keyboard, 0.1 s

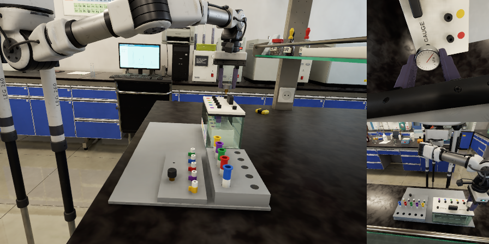R 168 113 848, 0 100 1, -100 0 1, 38. Base. Camera 302, 1 30 95, 100 -4 0

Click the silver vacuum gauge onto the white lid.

> a1 f2 w1 x38
